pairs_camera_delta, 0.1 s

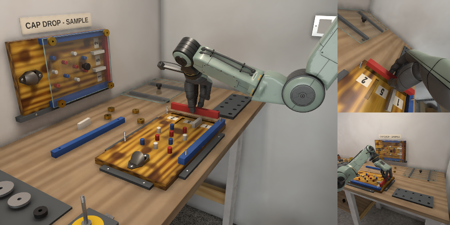R 96 -20 1056, 0 91 40, 48 -35 80, 11, tips 20 42 148, 31 73 150, 7 71 149, -14 51 67. Base. Camera 455, 0 -92 -39

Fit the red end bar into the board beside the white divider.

position x=+0 y=+9 z=+3 rotation rx=+0.4 ry=-0.4 rz=+0.0 grip=-11 thumb thumb_x=+1 thumb_y=+14 thumb_z=-4 index index_x=-1 index_y=-6 index_z=-2 middle middle_x=+0 middle_y=-8 middle_z=-4 ring ring_x=+0 ring_y=-1 ring_z=+1 | base forward=+0 left=+0 turn_left=+0.0
